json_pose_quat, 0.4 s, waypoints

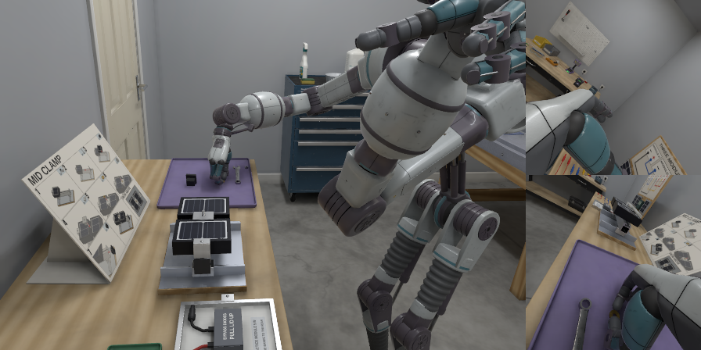R 558 -439 5, 0 1 -100, 62 78 0, 5, tips 24 39 133, 27 74 135, 9 54 82. L 637 526 579, 97 7 -24, 7 -100 -1, 119, tips 21 14 152, 30 -130 154, 6 -130 154. Base. Camera 941 859 612, -36 -85 -39, -93 38 3
{"right": {"position": [0.558, -0.439, 0.005], "rotation": [0.003, -0.329, -0.944, -0.003], "gripper": 0.005, "thumb": [0.024, 0.039, 0.133], "index": [0.027, 0.074, 0.135], "middle": [0.009, 0.054, 0.082]}, "left": {"position": [0.637, 0.526, 0.579], "rotation": [0.026, -0.786, -0.022, -0.618], "gripper": 0.119, "thumb": [0.021, 0.014, 0.152], "index": [0.030, -0.130, 0.154], "middle": [0.006, -0.130, 0.154]}, "base": [0.000, 0.000, 0.000]}

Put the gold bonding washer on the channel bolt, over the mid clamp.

{"right": {"position": [0.571, -0.411, 0.042], "rotation": [0.002, -0.329, -0.944, -0.003], "gripper": 0.000, "thumb": [0.025, 0.043, 0.132], "index": [0.028, 0.070, 0.133], "middle": [0.009, 0.055, 0.081]}, "left": {"position": [0.637, 0.527, 0.579], "thumb": [0.021, 0.013, 0.152]}}
